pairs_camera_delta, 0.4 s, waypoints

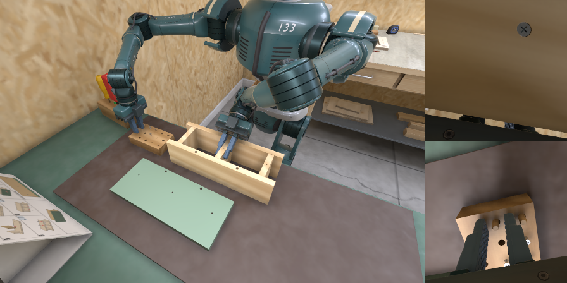R -292 -54 805, 2 71 70, 48 -62 62, 21. L 31 39 652, -41 89 -19, 88 32 -36, 18. Base. Camera 1429, -2 -72 -70

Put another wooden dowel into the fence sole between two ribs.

R: grip=-21 | L: position x=+1 y=+1 z=+3 rotation rx=-0.5 ry=+0.0 rz=+0.1 grip=-18 | base forward=+0 left=+0 turn_left=+0.0
